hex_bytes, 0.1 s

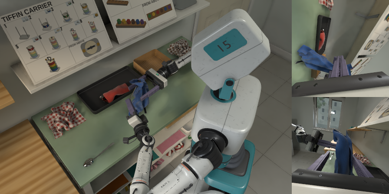R -44 973 917, -75 11 -65, -66 0 75, 88. L -82 960 842, -36 -1 93, -43 -89 -17, 2. Base. Camera 1942, 0 74 67, 100 0 0

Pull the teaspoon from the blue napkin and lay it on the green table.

7FE80980A8008008005D3800800800800800800FFF800800800
